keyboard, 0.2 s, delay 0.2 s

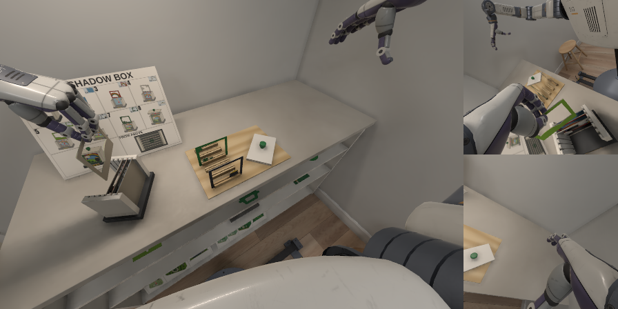R 311 126 452, 0 100 0, -26 0 97, 96, tips 15 -37 106, 21 130 107, 4 130 108, -12 131 104, -31 125 84. L -313 216 245, 5 100 7, -98 6 -17, 0, tips 16 -42 122, 21 -55 124, 4 -53 122, -10 -40 65, -21 -39 59. Base. Camera 472, 0 75 67, 100 0 0

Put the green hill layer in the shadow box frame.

L> a1 f1 s1
